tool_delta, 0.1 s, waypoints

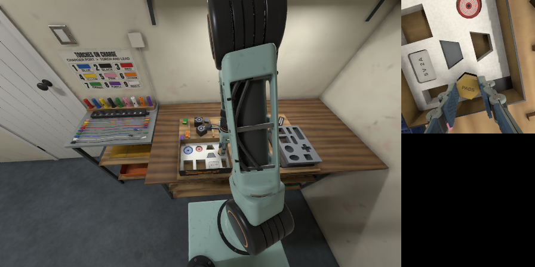R 119 640 402, 0 100 -1, -6 1 100, 35. Base. Camera 724, 0 78 63, 100 0 0

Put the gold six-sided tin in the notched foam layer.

R500500504500500500492 B500500500
